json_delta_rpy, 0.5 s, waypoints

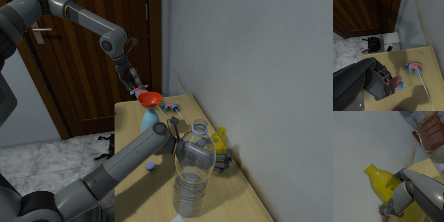R 772 -106 840, 95 24 -19, 24 -97 -1, 49, tips 17 11 123, 26 74 125, 6 78 124, -16 86 120. L 539 265 897, 50 -56 -66, 18 -68 71, 11, tips 17 -31 124, 25 -60 125, 6 -58 124, -13 -56 121. Camera 490 -455 1302, 19 78 -60, 97 -23 1

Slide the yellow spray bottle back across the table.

{"right": {"position": {"x": 36.8, "y": -51.1, "z": -9.8}, "rotation": {"roll": 0.1, "pitch": 0.3, "yaw": -11.4}, "grip": 0.35, "thumb": {"thumb_x": 1.1, "thumb_y": 13.2, "thumb_z": -0.2}, "index": {"index_x": 1.0, "index_y": -7.1, "index_z": -1.1}, "middle": {"middle_x": 0.0, "middle_y": -8.7, "middle_z": -2.1}, "ring": {"ring_x": -2.0, "ring_y": -1.9, "ring_z": -0.1}}, "left": {"position": {"x": -45.6, "y": -32.6, "z": -68.4}, "rotation": {"roll": -0.5, "pitch": -3.8, "yaw": -3.5}, "grip": 0.00, "thumb": {"thumb_x": 0.2, "thumb_y": -12.3, "thumb_z": -3.2}, "index": {"index_x": 0.0, "index_y": 7.1, "index_z": -2.2}, "middle": {"middle_x": 0.0, "middle_y": 5.9, "middle_z": -3.0}, "ring": {"ring_x": 0.0, "ring_y": 1.2, "ring_z": -0.2}}}
